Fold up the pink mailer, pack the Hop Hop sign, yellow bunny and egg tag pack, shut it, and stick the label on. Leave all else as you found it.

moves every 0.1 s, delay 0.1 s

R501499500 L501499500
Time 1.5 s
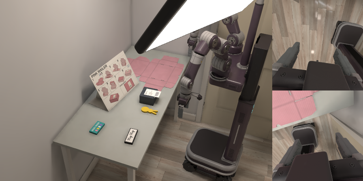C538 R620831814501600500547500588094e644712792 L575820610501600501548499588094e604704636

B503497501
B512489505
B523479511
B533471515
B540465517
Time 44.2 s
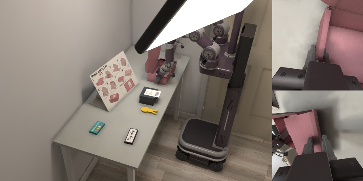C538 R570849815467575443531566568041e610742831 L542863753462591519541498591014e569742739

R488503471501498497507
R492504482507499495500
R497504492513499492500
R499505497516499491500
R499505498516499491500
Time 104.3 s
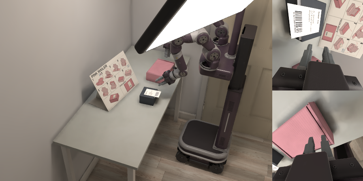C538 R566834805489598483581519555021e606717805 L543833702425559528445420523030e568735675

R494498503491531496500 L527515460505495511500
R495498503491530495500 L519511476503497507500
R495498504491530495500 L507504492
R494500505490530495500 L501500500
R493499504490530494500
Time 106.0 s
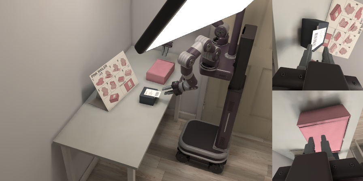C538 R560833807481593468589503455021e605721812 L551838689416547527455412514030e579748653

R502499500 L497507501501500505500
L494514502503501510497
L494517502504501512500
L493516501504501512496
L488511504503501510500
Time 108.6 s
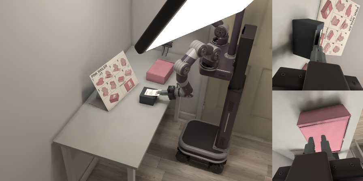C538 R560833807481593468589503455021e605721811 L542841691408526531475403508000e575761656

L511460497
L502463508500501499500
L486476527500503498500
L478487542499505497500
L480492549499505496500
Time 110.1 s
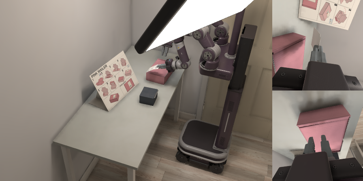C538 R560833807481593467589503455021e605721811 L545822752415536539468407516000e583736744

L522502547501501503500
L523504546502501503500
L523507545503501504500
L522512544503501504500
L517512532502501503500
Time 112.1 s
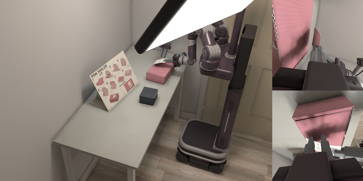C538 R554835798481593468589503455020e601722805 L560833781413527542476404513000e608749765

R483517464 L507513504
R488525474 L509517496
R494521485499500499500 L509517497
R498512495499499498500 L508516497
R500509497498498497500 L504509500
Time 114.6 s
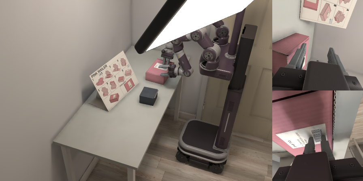C538 R561845780477592469588506453020e602728794 L547828742414526544477403512060e574750730

R492488505499499496500
R474489513498498495500
R462496520498498496500
R470503516498498496500
R485507509499498496500
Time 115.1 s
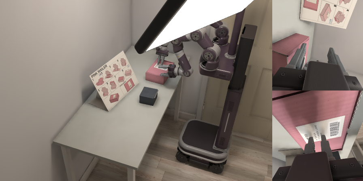C538 R548843786485593465590498456021e595732799 L547828742414526544477403512060e574750730

R495507503
R500506500500501501500
R500503499502503508500
R500502499505505512500
R502502500505504508500
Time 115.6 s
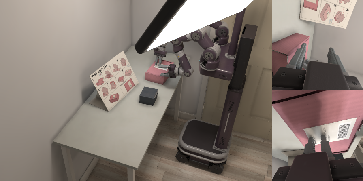C538 R546845787477592469588506453021e596733798 L547828742414526544477403512060e574750730

hold
hold
hold
hold
hold
L501499501
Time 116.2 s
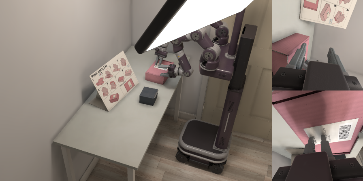C538 R546845787474592471587509452020e596732798 L547828742414526544477403512060e574750730

L501500501
L501500501
hold
hold
hold
R505483503499499497503 L499495497500500500503
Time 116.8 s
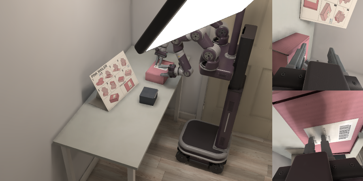C538 R546845787474592471587509452020e596732798 L547828742414526544477403512060e574750731

R509466507498498494518 L497490495500500500505
R517464518498498496500 L497488494
R527473527499499498516 L497489493500500500503
R531479532 L497489494
R532481533500500499516 L497489495
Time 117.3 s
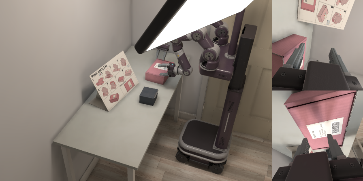C538 R554831796480593468589503454054e604718805 L545824739414526544476404512068e572744724

R532482533 L496489495
R530483531 L496490494
R520489519 L498494496
R508496506 L500498498500500501503
hold
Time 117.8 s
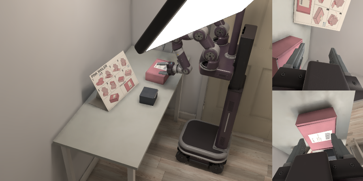C538 R568823810480593468589503454070e613712812 L544819737414526544477403512068e571740720

hold
hold
hold
hold
L501499500
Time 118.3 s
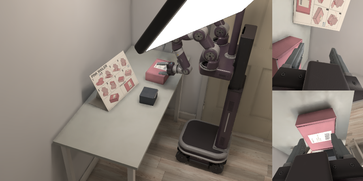C538 R567823810481593468589502454070e613712812 L543820737414526544477403512071e571741720

hold
hold
hold
hold
hold
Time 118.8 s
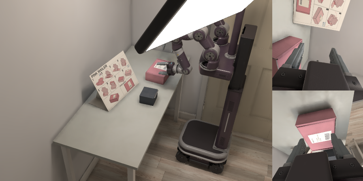C538 R567823810481593468589502454070e613712812 L543820737414526544477403512071e571741720

hold
hold
hold
hold
hold
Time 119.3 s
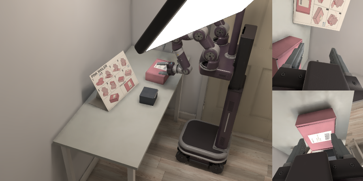C538 R567823810481593468589502454070e613712812 L543820737414526544477403512071e571741720

done
